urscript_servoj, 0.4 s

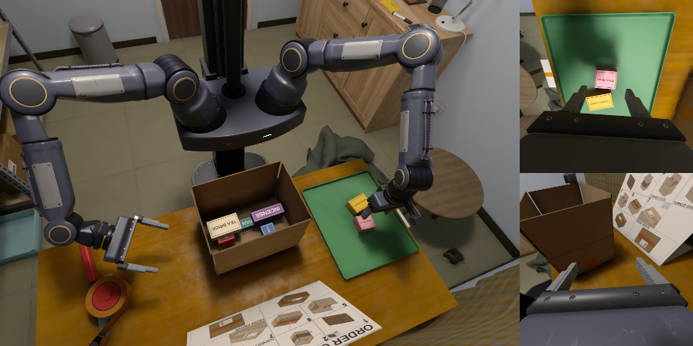R joints 70 54 34 85 21 62 52, 457 -359 155, 37 83 -42, 92 -40 0, 108. L joints 26 53 23 80 -48 56 13, 548 300 119, 0 0 -100, -10 -100 0, 71. Torso joints 565. Base. Camera 741 -224 918, -47 23 -85, 34 94 7
servoj([1.2283, 0.9346, 0.5944, 1.4884, 0.3616, 1.0851, 0.9003]) # right
rq_move(5) # right
servoj([0.4547, 0.9175, 0.4096, 1.4042, -0.8375, 0.9719, 0.2216]) # left
rq_move(91) # left
set_torso([0.565])
set_base([0.000, 0.000, 0.0000])

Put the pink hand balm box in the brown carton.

servoj([0.4551, 0.9909, 0.3708, 1.3882, -0.8661, 0.9065, 0.2346]) # left
rq_move(77) # left
set_base([0.000, 0.000, -0.0001])
